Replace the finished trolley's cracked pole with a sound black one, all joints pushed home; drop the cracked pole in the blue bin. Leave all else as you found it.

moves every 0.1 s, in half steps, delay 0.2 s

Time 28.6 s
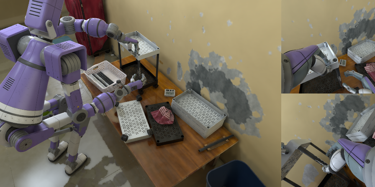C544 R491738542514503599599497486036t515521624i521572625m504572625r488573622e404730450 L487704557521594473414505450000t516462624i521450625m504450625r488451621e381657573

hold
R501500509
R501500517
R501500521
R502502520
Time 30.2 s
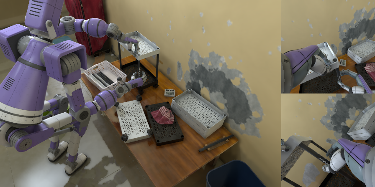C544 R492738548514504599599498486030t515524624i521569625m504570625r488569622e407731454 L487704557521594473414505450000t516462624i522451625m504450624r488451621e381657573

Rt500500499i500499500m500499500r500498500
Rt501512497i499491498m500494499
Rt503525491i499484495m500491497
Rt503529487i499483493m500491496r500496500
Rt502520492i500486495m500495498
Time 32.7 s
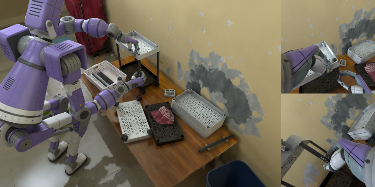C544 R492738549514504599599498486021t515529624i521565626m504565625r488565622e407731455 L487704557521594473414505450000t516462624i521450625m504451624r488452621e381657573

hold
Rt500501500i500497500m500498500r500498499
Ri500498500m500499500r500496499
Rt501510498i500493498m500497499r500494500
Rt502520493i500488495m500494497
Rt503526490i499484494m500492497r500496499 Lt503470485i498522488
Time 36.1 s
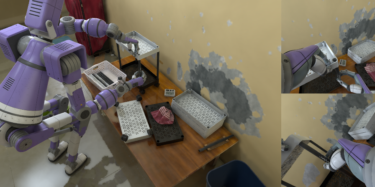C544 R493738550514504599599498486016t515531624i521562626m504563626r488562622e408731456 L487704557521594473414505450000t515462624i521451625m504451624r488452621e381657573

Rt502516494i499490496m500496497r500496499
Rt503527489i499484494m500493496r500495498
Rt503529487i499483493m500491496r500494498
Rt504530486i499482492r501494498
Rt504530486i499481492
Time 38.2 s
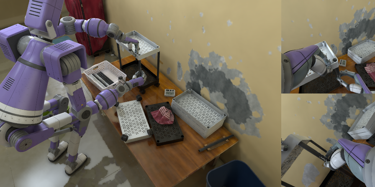C544 R494738550515505599599500485010t515535624i522559625m504560625r487561622e410731455 L487704557521594473414505450000t516463624i522451625m504451624r489452621e382657572

L506502502
R501502498
R500502500499500504500 L506502502
hold
L506502502
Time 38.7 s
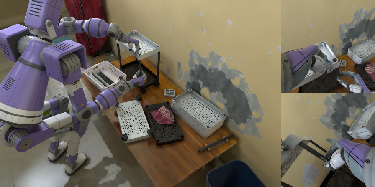C544 R494738550515504599599500485010t515535624i522559625m504560625r487561622e411731454 L488704557521594473414505450000t516463624i522452625m504451624r489452621e382657572

R499502497 L506502502
Li497521489m500502499r500502499
hold
hold
L501502503498500499500
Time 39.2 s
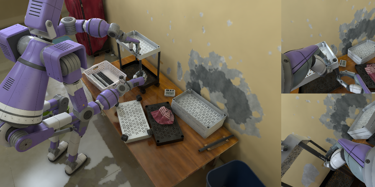C544 R495738550515505599599501485010t515535624i522559625m504561625r487561622e412730453 L489704557521594472414505450000t516463624i521452625m504452624r488453621e383657571

R496504499 L499502504
R496504501498500499500 L499502504
R496504499 L499500504501500498500
R496506499498500499500t502526489i498483493r501493497 L497500503
L497500503498500499500
R496510499 L499498504
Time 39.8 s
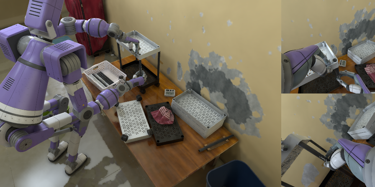C544 R494738550515505599599500485010t515535624i522559625m504560625r487561622e412730454 L488704557522593472414505450000t516463624i521451625m504451624r488453621e382657572

R497512497500500500500 L499494504
R499514497
R499516497 L501492504499498497500
Rr501495498
L499496502500500500500
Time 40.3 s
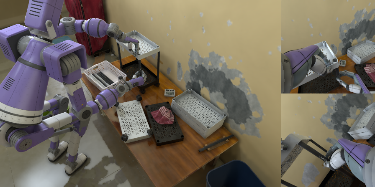C544 R494738550514505599599499486010t516535624i522559625m504560625r488560621e410731456 L487704557522593471414504450000t515463624i521451625m504451624r488452621e381658573

Lt503470486i497522488r500503498
hold
hold
hold
hold
R499500502 L499496497
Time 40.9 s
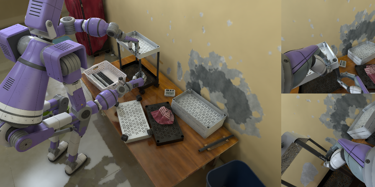C544 R494740550515506599599499485010t515535624i522559625m504560625r488560621e409731456 L488703558523593471414505449000t515463624i522451625m504451624r488452620e381657573

L497496495
L499496497
Rt501526489r500497499
hold
hold
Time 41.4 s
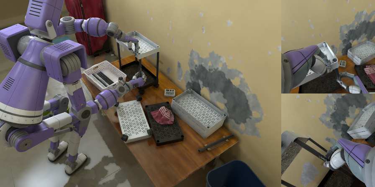C544 R494740550515506599599500485010t515535624i522559625m504560625r488560621e409731456 L487703558523593471414505449000t515463624i522451625m504451624r488452620e381657573

R503500499503500503500
R504500495505500504500
R504500493507500504500
R504502493507500504500
R504502493507500504500
R505502491507500504500
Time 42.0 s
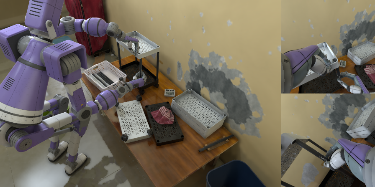C544 R494740549514503599599502486010t515535624i522559625m504560625r488560621e409731456 L487703558523593471414505449000t515463624i522451625m504451624r488452620e381657573

R505500491507500504500
R504498493507500504500
R506488496
R504474495
R494464485502500501500
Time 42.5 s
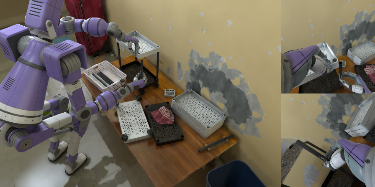C544 R495740547514498599599507486010t515535624i522559625m504560625r488560621e409731456 L487703558523593471414505449000t516463624i522451625m504451624r488452620e381657573

R485464476
R474464464
R467464453
R460464447499496497500
R459466447494492492500
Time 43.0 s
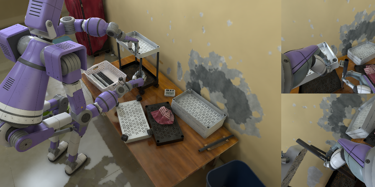C544 R493732542515497599599508486010t515535624i522559625m504560625r488560621e411729445 L487703558523593471414505449000t516463624i522451625m504451624r488452620e381657573

R464480463490486486500 Lt502470486i497523488r501504498
R472496482485480480500
R480506498482476479500
R482510503482476479500
R482512503482476477500
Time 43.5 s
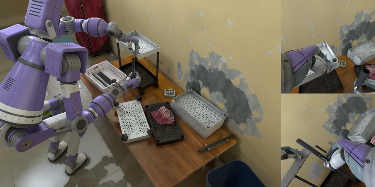C544 R483726532505504600600498495010t515535624i522559625m504560625r488560621e410723427 L487702558523593471414505449000t515463624i521451625m504451624r488452620e381657573

R484512503480476477500
R484512505480476477500
R482510505480476477500
R480510504480474477500
R482510505480474479500
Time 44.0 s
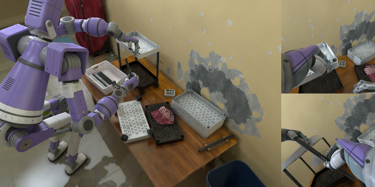C544 R477729532486522597596479519010t515535624i522559625m504560625r488560621e422717419 L487702558523593471414505449000t515463624i521451625m504451624r488452620e381657573

R482512505482476479500
R482510505482476479500
R481510506480476477500
R481510506480476477500
R481510506480476477500
